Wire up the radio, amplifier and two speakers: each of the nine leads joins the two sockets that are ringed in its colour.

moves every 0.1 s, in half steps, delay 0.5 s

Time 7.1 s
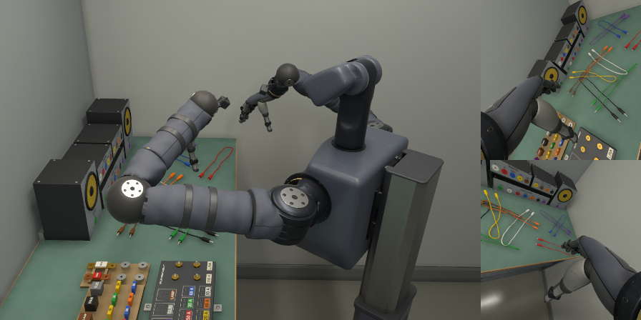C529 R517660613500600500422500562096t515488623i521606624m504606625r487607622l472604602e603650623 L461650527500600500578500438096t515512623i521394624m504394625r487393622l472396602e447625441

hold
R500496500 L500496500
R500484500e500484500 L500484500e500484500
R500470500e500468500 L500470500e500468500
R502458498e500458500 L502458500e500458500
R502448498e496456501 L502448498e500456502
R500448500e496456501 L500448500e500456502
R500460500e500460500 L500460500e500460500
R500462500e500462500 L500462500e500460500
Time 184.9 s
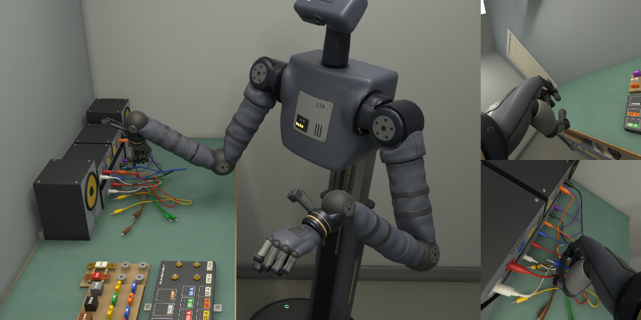C529 R409701600482595475504526596002t518535606i518557608m506546563r490543556l478542551e489685589 L514664429456582464563557552010t518470606i518435608m507457574r490460566l479461559e615685474

R453498500502502508500
R457500499
R465500501
R478498501
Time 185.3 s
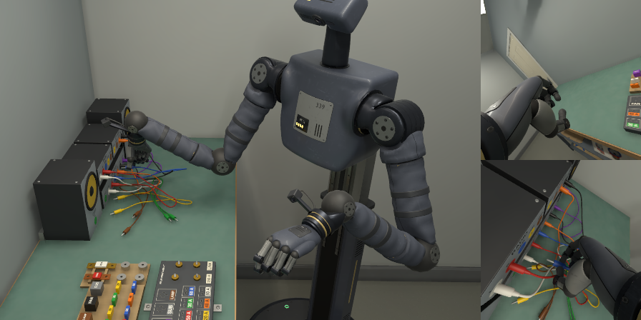C529 R407702600480595476505526596002t518535606i518557608m506546563r490543556l478542551e488684589 L515664429456582464563558552010t518470606i518435608m507457574r490460566l479461559e615685474

R488498501
R494500499
R496500499
hold
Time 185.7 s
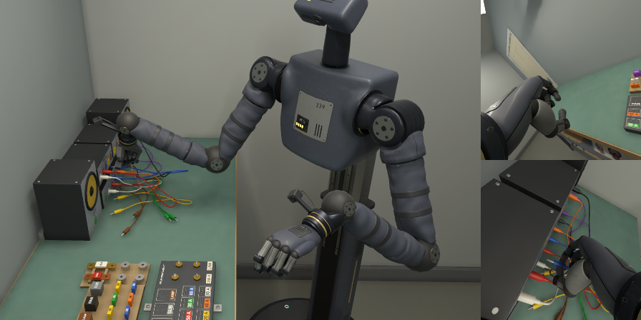C529 R397701600476594476504526597002t519535606i518557608m506546563r490543556l478542551e482681588 L514664429456582464563557552010t518470606i518435608m507457574r490460566l479461559e615685474

hold
hold
hold
hold
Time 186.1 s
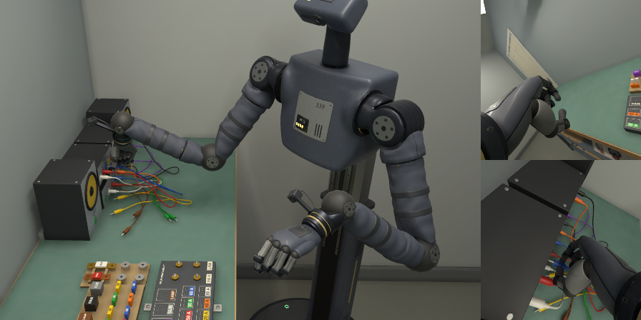C529 R395701601476594476504526597002t519535606i518557608m506546563r490543556l478542551e480680588 L514664429456582464563557552010t518470606i518435608m507457574r490460566l479461559e615685474

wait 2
R492498500t501511494i503488492m500499500
R484498499t501513493i503487491
R480500500t501514493i503486491
R478500501t502517491i504484489
R478498501t503519489i504481487
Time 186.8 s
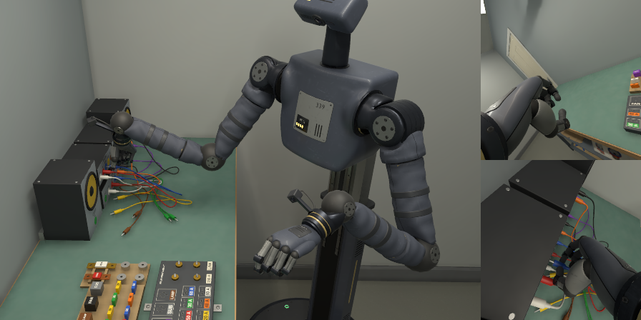C529 R394701600476594476504525597002t519535606i518557608m506546563r490543556l478542551e480680588 L514664429456582464563557552010t518470606i518435608m507457574r490460566l479461559e615685474

R477500499t505522487i505479485
R478500501t505524484i505477482
R478500501t506526482i506475480
Rt506527480i506474479
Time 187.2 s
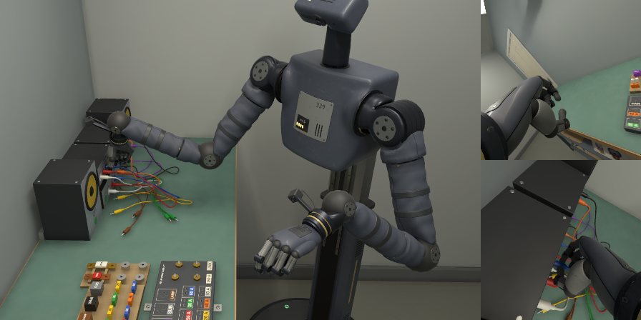C529 R392701601476594476505525597000t517535606i519557608m506545563r490543556l478542551e478679588 L515664429455582464563558552010t518470606i518435608m507457574r490460566l479461559e615685474

hold
hold
R494500501t504514492i503485491
R506500501t501500500i500499500
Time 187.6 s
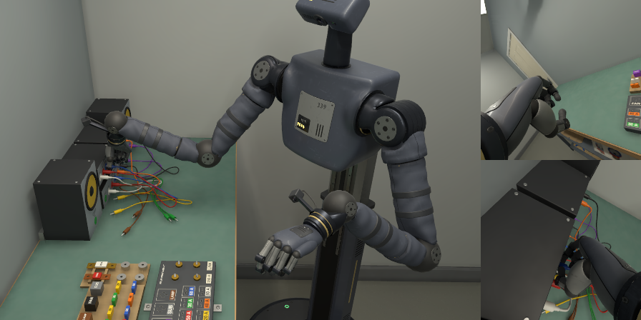C529 R390701600476594476505525597000t515536605i519557608m506545563r490543556l478542551e476677588 L515663429455582464563558552010t518470606i518435608m507457574r490460566l479461559e615685474

R508502500t500498500i500501500
R508498498t499497501i499502500
R519482502t499496500i499503499
R535464509t500494501i499506499m500499503r500499502l500499501
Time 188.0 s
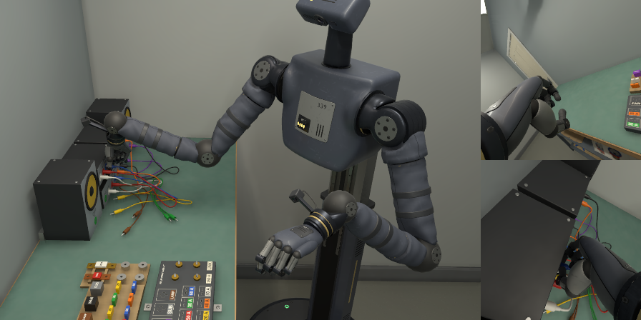C529 R390701600475594477505525597000t514537605i518557608m506545563r490543556l478542551e476677588 L515664429455582464563558552010t518470606i518435608m507457574r490460566l479461559e615685474

R564456511500492500500t502497500m500499506r500496504l501497503
R583460507502482502500t503499500m500500506r500499505l501498505
R572486493503462505500m500500506r500499503
R549512479504444509500m500500505r500501504l500500502
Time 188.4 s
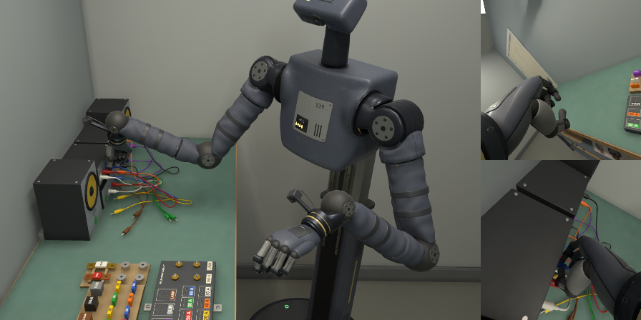C529 R392699600475594476504525597004t514533606i518560608m506545563r490543556l478542551e478678588 L514664429456582464563557552010t518470606i518435608m507457574r490460566l479461559e615685474

R538526476504434511500t501500500m500500504r500500503l500500502
R533528474504434511500r500501503e576528557
R531528475503434512500r500500502l500500502e570516589
R533528474498434511500m500500501r500500502e568506590
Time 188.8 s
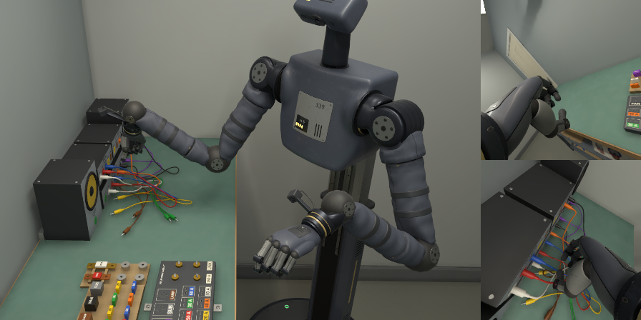C529 R405692602476594475494524597010t516530606i517565608m506544569r490541560l479539555e485683590 L514664429456582464563557552010t518470606i518435608m507457574r490460566l479461559e615685474

R536528476496434511500i500499500l500500502e568500571
R533526474495434513500r500499501e564496560
R531526473494434511500l501500501
R531528473494434509500
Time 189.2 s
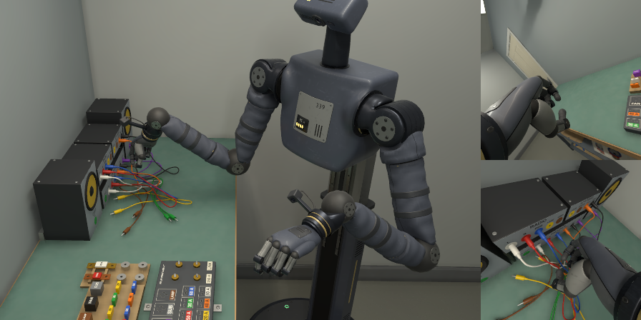C529 R414697596483593468448519583010t517530606i517565608m506544573r490542564l478539557e501690599 L514664429456582464563557552010t518470606i518435608m507457574r490460566l479461559e615685474

R531528475492434510500
R532528477490436508500
R531528475489436506500
R529528473487434507500
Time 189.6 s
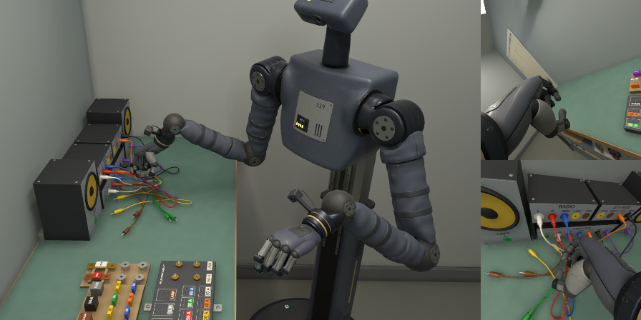C529 R423704589495591459410513541009t517530606i518565608m506544574r490541566l478539559e518690619 L515664429456582464563557552010t518470606i518435608m507457574r490460566l479461559e615685474

R529528473487434505500
R531528473488434503500
R529528473488436501500e460486515
R527526474488440501500e455494501
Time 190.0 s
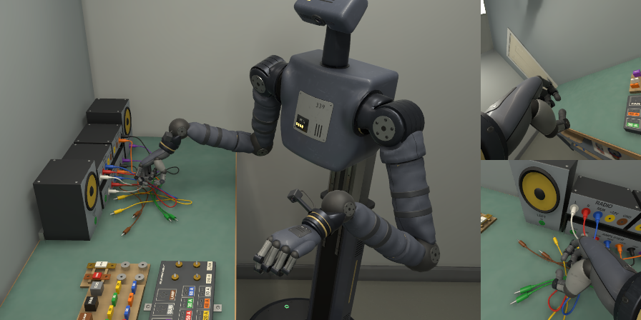C529 R430710583511589455401509493009t517530606i518565608m506544574r490540566l479539560e523685631 L515664429456582464563558552010t518470606i518435608m507457574r490460566l479461559e615685474

R522518479490452500500
R516512486494466499500
R509506492496482501500
R503502497500494500500
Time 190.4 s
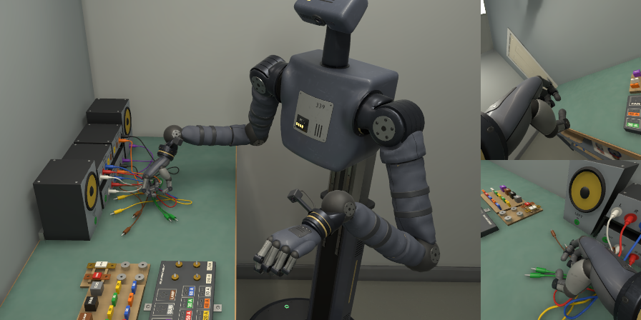C529 R438716577531585458416503446009t517530606i518565608m506544574r490540566l479539560e517681638 L514664429456582464563558552010t518470606i518435608m507457574r490460566l479461559e615684474

hold
R500498502500500500500
hold
R500500500
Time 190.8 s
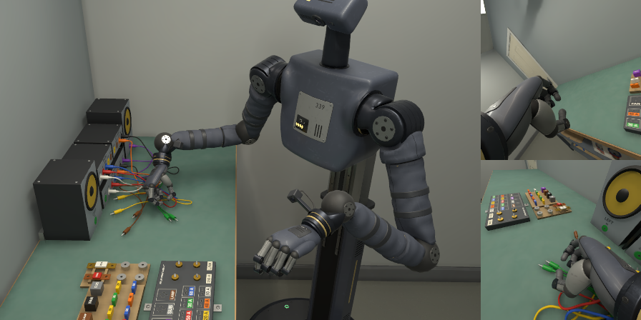C529 R442719574541583463434499425009t517530606i518565608m506544574r490540566l479539560e511680638 L514664429456582464563557552010t518470606i518435608m507457574r490460566l479461559e615685474

R502502498502502502500t500504500i500496500
R515512484516506515500t501507497i501493497m500500499r500500499l500500499
R530522469529508529500t500502500i500497500m500500501r500500501l500500501
R541524461537512537500t500506497i501493497m500500499r500500499l500500499
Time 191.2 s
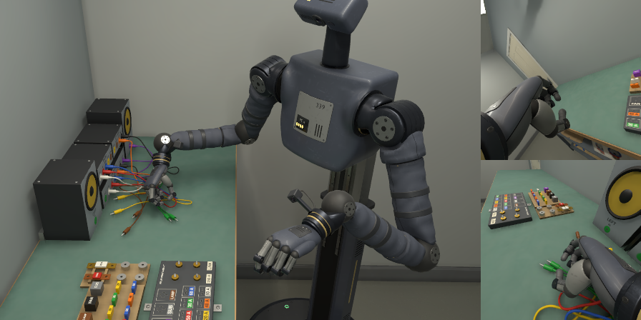C529 R442719574542583463434500425009t517530606i518565608m506544574r490540566l479539560e510680638 L514664429456582464563557552010t518470606i518435608m507457574r490460566l479461559e615685474

R542526458539514541500t502514493i503486492m500500497r500500497l500500498e555506498
R533530464531510532500t500501499i500497499m499500500r499500500l500500499e543508491
R516538480518506519500t499494503i498507504m500500502r500500502l500500501
R505534493508502509500t499493504r500500502
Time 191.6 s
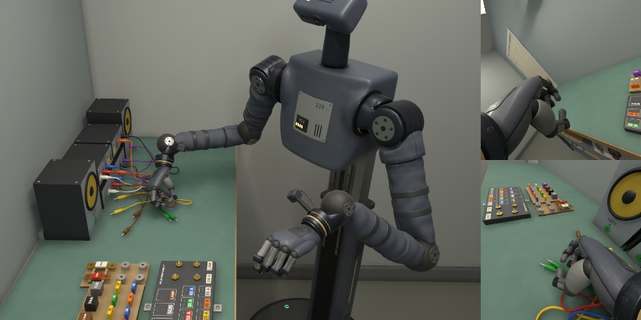C529 R444721572535589469432501427002t518534605i518560606m506544574r490540565l479539559e513680638 L514664429456582464563557552010t518470606i518435608m507457574r490460566l479461559e615685474

R502518500
R500504502i500502501
hold
Rt500498501
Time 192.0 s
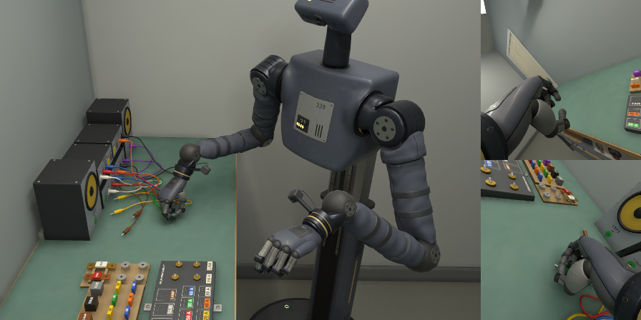C529 R451729564508599491426500433000t518538604i519555605m506543573r490540565l479539559e525683636 L515664429455582464563558552010t518470606i518435608m507457574r490460566l479461559e615685474

Rt500504501i500496501
hold
Ri500495500
Rt500502500i501495500
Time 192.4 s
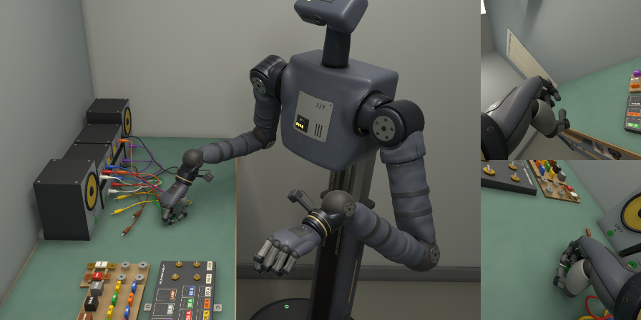C529 R451731564507599492426500433002t517535606i518560607m507543574r490540566l478539559e526683635 L515664429456582464563558552010t518470606i518435608m507457574r490460566l479461559e615685474

Ri501495500
Rt500497500i500499500
Rt500501498i500498498m500500499r500500499l500500499
Rt501504497i501495497m500500497r500500497l501500497
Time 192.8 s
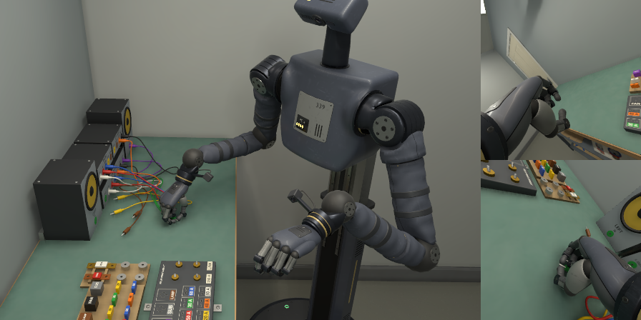C529 R451731564507599492426500433000t517538607i518556608m507543574r490540566l478539559e526683635 L515664429456582464563557552010t518470606i518435608m507457574r490460566l479461559e615685474

Rt501506496i501494496
Rt501505497i501495497m500500497r500500497l501501497
R506500501t501506498i501494498m500500497r500500497l501501498
R523494501m500500497l500500498
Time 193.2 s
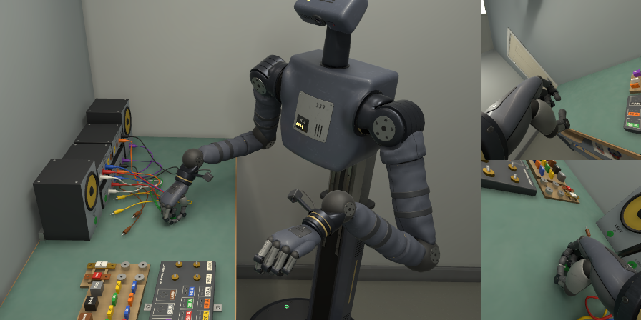C529 R451731564507599492426500433000t517537606i519554607m507543574r490540566l478539559e526683635 L515664429456582464563557552010t518470606i518435608m507457574r490460566l479461559e615685474

R539490500t501506498m500500497r500500497l500500498
R547496500t501507497i501494497m500500497l500500498
R543504499
R524506499i501493496m500500497r500501498l500501498
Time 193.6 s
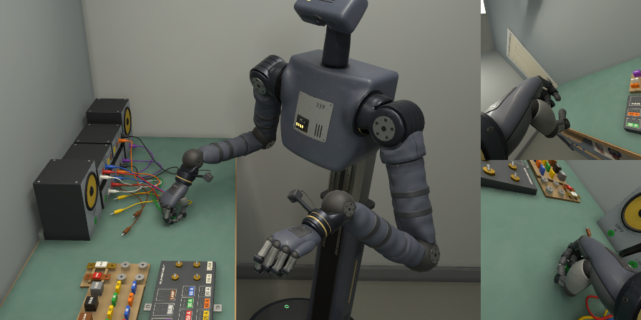C529 R451731564507599492426500433000t518538605i519553606m507544571r490540562l479540556e526683635 L515664429456582464563557552010t518470606i518435608m507457574r490460566l479461559e615685474

R506502499
hold
Rm500501498r499501498l500501499
Rt501505498i501496498m500501499r500501499
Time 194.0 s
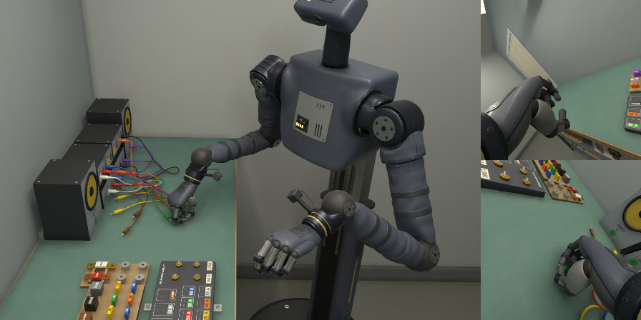C529 R460730564507599493426500433000t518539606i519552608m507544567r490540559l479540553e534682637 L515664429456582464563558552010t518470606i518435608m507457574r490460566l479461559e615685474

Rt500501500i500499500m500500501r500500501l500500501
Rt500499500i500501500m500499501l500499501
Rt500498500i500502500
Rt500497499i499503499
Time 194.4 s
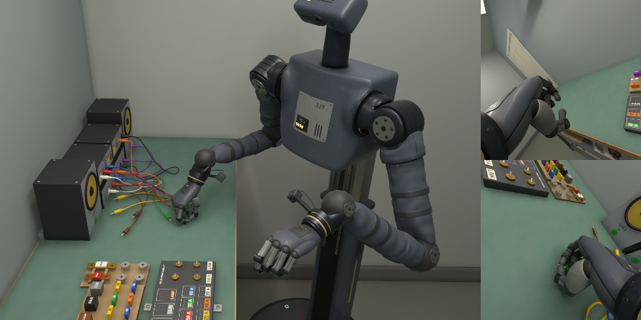C529 R461731564507599492426500433000t518539606i519552607m507544564r490541557l478541552e535682637 L514664429456582464563557552010t518470606i518435608m507457574r490460566l479461559e615685474

Rt500495500i499507499m500500501
Rt500491500i499511500m500500505r500499504l501498502
Rt500495501i499508501m500500506l501498503
Rm499500506l501499505
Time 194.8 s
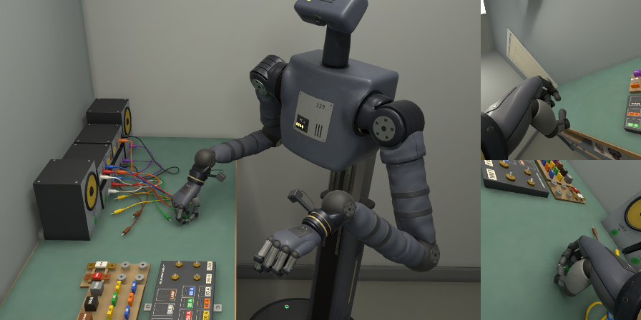C529 R461731564507599492426500433000t518537606i519554608m507544565r490541558l478541552e535682637 L514664429456582464563557552010t518470606i518435608m507457574r490460566l479461559e615685474

Rm499500505r500500502
Rr500500502l500500503
Rm500500502r500500502
Rr500500502l500500502
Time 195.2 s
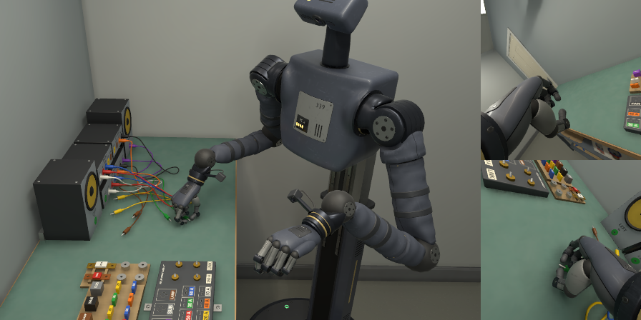C529 R461731564507599492426500433008t518530606i518563607m507543568r490540560l478539553e535682637 L514664429456582464563557552010t518470606i518435608m507457574r490460566l479461559e615685474

Rr500500502
Ri500501500
R498502502495500497500
R493502508485500487500
R487502515475500477500
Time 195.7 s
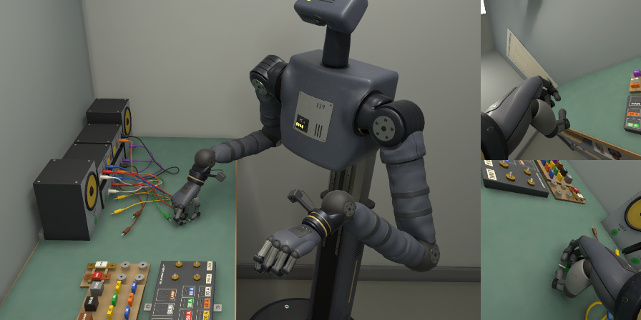C529 R461731564507599492426500433009t518530607i518564608m506543574r490540565l479539559e535682637 L514664429456582464563557552010t518470606i518435608m507457574r490460566l479461559e615685474

R480502523464500467500t500499500e458480534
R479502525461500463500t499499500
R482506520467500470500
R488508513475500479500i500499500m500500501
hold
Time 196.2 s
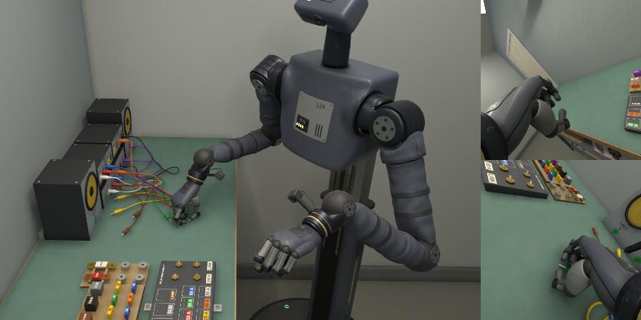C529 R461731565511599487426500433009t518530606i518565608m506543574r490540566l479539560e533681639 L515664429455582464563558552010t518470606i518435608m507457574r490460566l479461559e615685474

R498506502497502497500
Rr500500501
hold
Rt499505500i500495500
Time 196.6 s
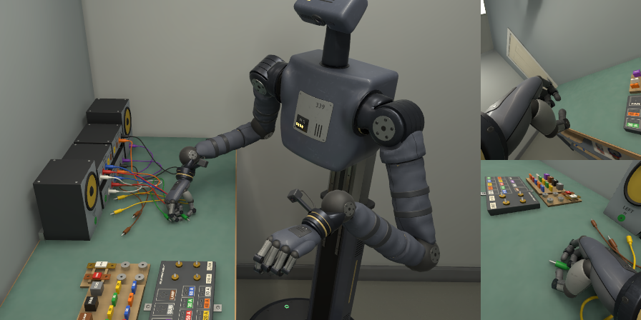C529 R458730568535585461426500433010t518529606i518565607m506543574r490540566l479539560e524678644 L514664429456582464563558552010t518470606i518435608m507457574r490460566l479461559e615685474

Rt500505500
Ri501495500
Ri501495500
Rt500502500i501495500
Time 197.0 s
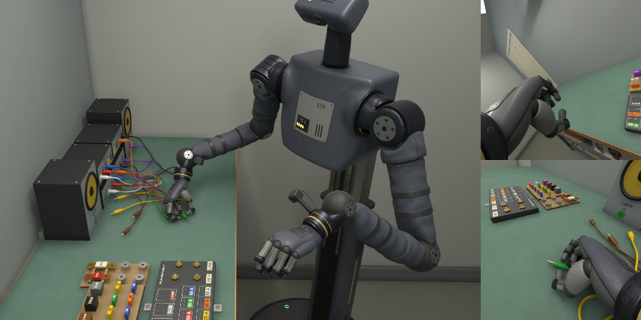C529 R457730568537583458426499433010t518529606i518564608m506543574r490540565l479539560e524678644 L515664429455582464563558552010t518470606i518435608m507457574r490460566l479461559e615685474

Rt500499500i500498499
Rt500507496i501492495m500500498r500501498l500501498
Rt501514492i503486491m500500497r500500497l501500497
Rt501517491i503484490m500500497r500500497l501500497
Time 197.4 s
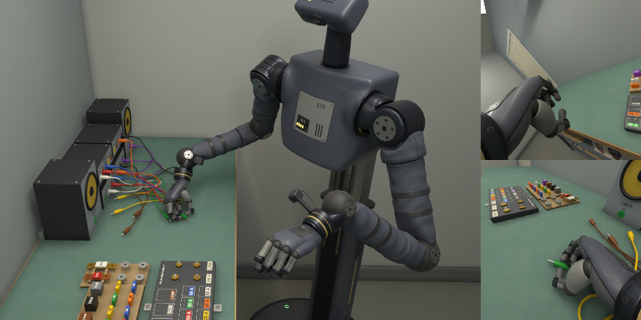C529 R457730568537583458426499433003t518533606i518560608m506543574r490540566l479539560e524678644 L515664429455582464563558552010t518470606i518435608m507457574r490460566l479461559e615685474

Rm500500497r500500497l501500497
Rm500500497r500500497e493494508
Rm500500497r500500497l500500498e474474532
Rm500500497r500500497l500500498e456454550
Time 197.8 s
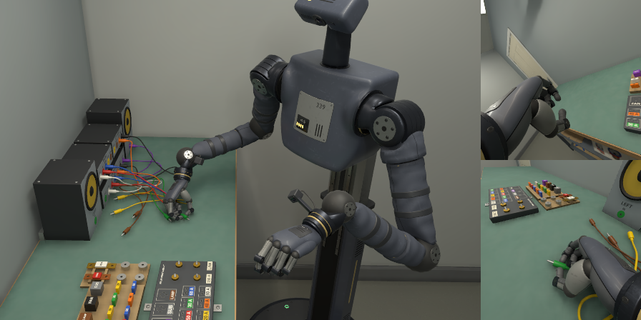C529 R457730568537583458426499433001t518534606i519557607m506543573r490540565l479539558e524678644 L515664429455582464563558552010t518470606i518435608m507457574r490460566l479461559e615685474

Re446444553
Rm500500497r500501497l500501498e442442545
Re439440538
Rm500500497r500501498l500501498e437440530
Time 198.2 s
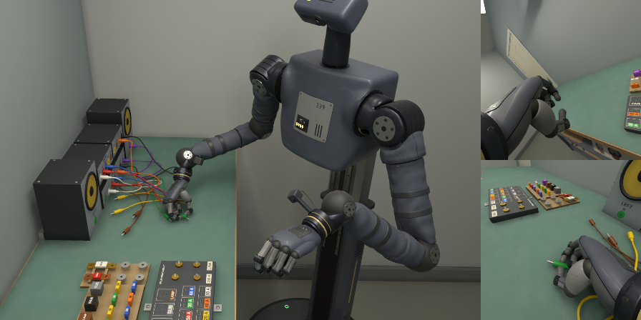C529 R457730568537583458426499433000t518535606i519557607m506543569r490540561l479539555e521675647 L515664429455582464563557552010t518470606i518435608m507457574r490460566l479461559e615685474

Re437444522
Re440446515
R504504501500498500500m500502499r500501499l500501499e442450506
Re449458501
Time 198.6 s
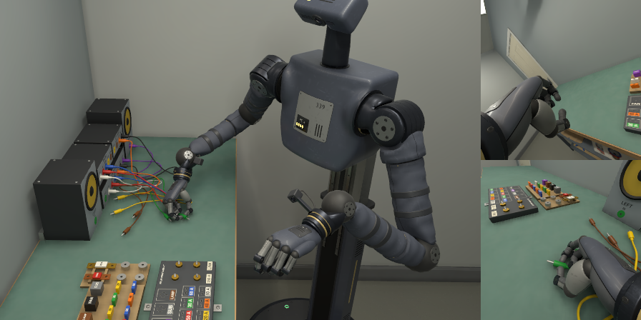C529 R457730568537583458426500433000t518535605i519557607m506543566r490541558l479540553e509662657 L515664429455582464563558552010t518470606i518435608m507457574r490460566l479461559e615685474

Re456466497
Rt502515492r499501499e462470496
Re468474495
Re474480493
